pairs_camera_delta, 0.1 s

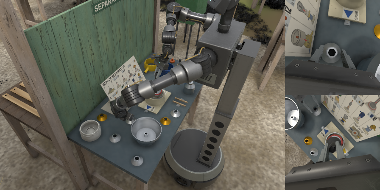R 102 -143 1527, -32 80 51, -49 -60 63, 21. L -86 158 1518, 33 28 90, 82 39 -42, 56. Base. Camera 1194, 0 -73 -69

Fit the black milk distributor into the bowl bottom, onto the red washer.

R: position x=+0 y=+17 z=+16 grip=-21 | L: position x=+0 y=+0 z=+0 | base forward=+0 left=+0 turn_left=+0.0
